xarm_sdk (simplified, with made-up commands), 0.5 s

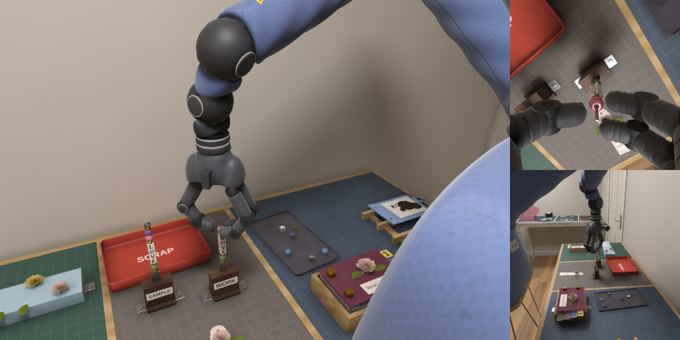R 529 114 170, 0 0 -100, -68 -73 0, 14, tips 0 -20 159, 15 19 161, -15 15 159. Camera -28 330 609, 78 -42 -46, -48 -88 -1
arm.set_servo_cartesian([529.1, 114.3, 170.4, 179.9, 0.2, -43.1])
arm.set_gripper_position(80)
arm.move_thumb(0.0, -19.7, 159.1)
arm.move_index(15.2, 19.0, 161.1)
arm.move_middle(-15.2, 15.3, 159.3)

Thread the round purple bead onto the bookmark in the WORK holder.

arm.set_servo_cartesian([528.5, 113.7, 181.8, 179.7, 0.1, -43.1])
arm.set_gripper_position(92)
arm.move_thumb(0.0, -20.7, 159.1)
arm.move_index(15.2, 18.9, 160.0)
arm.move_middle(-15.2, 18.5, 159.8)
